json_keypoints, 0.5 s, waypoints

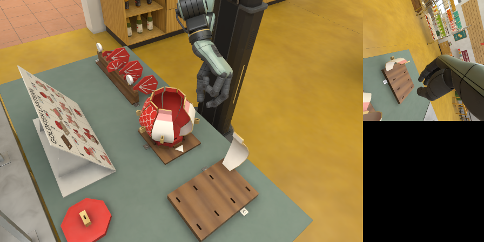R 429 410 1082, 41 16 -90, -32 95 2, 16, tips 19 39 149, 31 73 150, 8 73 150, -13 48 79. Base. Camera 850 794 1584, -44 -52 -73, -80 60 6
{"arm": {"points": [380.0, 391.2, 1189.9, 435.1, 393.3, 1081.8, 423.7, 426.9, 1082.5], "thumb": [19.1, 38.6, 149.0], "index": [30.5, 73.1, 150.4], "middle": [8.2, 73.4, 149.8], "ring": [-13.4, 48.3, 79.4]}, "base": [0.0, 0.0, 0.000]}

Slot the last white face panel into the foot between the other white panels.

{"arm": {"points": [352.7, 418.4, 1183.0, 403.5, 449.4, 1077.3, 376.3, 472.7, 1077.1], "thumb": [19.1, 38.7, 149.0], "index": [30.3, 73.7, 150.4], "middle": [8.2, 74.0, 149.8], "ring": [-13.4, 48.3, 79.5]}, "base": [-0.2, 0.0, 0.000]}
